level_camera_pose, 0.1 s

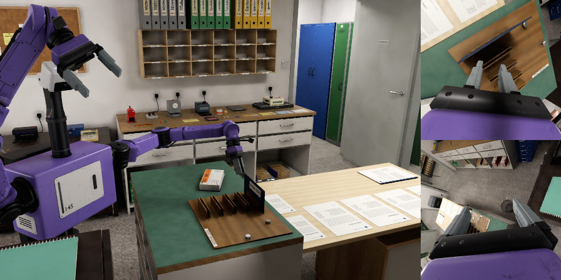R -272 106 846, 70 67 -24, -60 38 -70, 94. L 137 626 1506, 23 90 -37, -39 -26 -88, 36. Base. Camera 782, 0 30 96, 100 1 0
R432526462570567476440538430094 L534656627523590463461474412036 B500500500

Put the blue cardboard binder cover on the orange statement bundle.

L545654613511596476441487420036
